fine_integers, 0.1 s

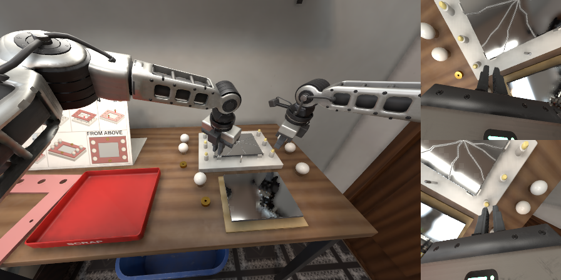R 566 -203 862, 23 7 -97, 82 -55 16, 10. L 510 21 863, 24 7 -97, -48 -86 -18, 10. Base. Head 6 36. Camera 127 9 1177, 81 8 -58, 10 -100 0
56630,-20298,86247,26950,14652,3696,1041,51017,2072,86328,-28912,7704,-3271,1030,0,0,0,1000,6196

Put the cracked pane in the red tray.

59946,-18139,86251,23656,18888,3161,1041,55205,3609,86334,-26625,13271,-2630,1030,-3,1,1,1000,6190
